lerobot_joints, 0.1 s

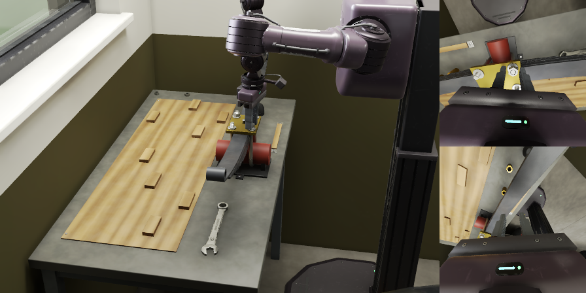R joints 124 65 -124 111 -80 26 9, 411 -288 252, -13 21 -97, -82 -57 -1, 29. L joints 101 22 -108 115 -73 3 167, 381 43 177, 1 0 -100, 26 97 1, 29. Torso joints 775. Base. Camera 153 1669 988, 17 -86 -48, -98 -19 -1
{"right_j1.pos": 123.8, "right_j2.pos": 65.0, "right_j3.pos": -123.6, "right_j4.pos": 111.0, "right_j5.pos": -80.2, "right_j6.pos": 25.5, "right_j7.pos": 8.5, "right_grip.pos": 26, "left_j1.pos": 101.3, "left_j2.pos": 21.9, "left_j3.pos": -107.8, "left_j4.pos": 114.8, "left_j5.pos": -73.4, "left_j6.pos": 3.0, "left_j7.pos": 167.0, "left_grip.pos": 26, "t1.pos": 775.1, "forward.pos": 0.0, "left.pos": 0.0, "turn_left.pos": 0.0}

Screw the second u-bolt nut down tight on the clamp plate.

{"right_j1.pos": 123.8, "right_j2.pos": 65.0, "right_j3.pos": -123.6, "right_j4.pos": 111.0, "right_j5.pos": -80.2, "right_j6.pos": 25.5, "right_j7.pos": 8.6, "right_grip.pos": 26, "left_j1.pos": 101.5, "left_j2.pos": 21.6, "left_j3.pos": -107.9, "left_j4.pos": 114.4, "left_j5.pos": -73.5, "left_j6.pos": 3.6, "left_j7.pos": 167.5, "left_grip.pos": 11, "t1.pos": 775.0, "forward.pos": -0.1, "left.pos": -0.1, "turn_left.pos": 0.0}
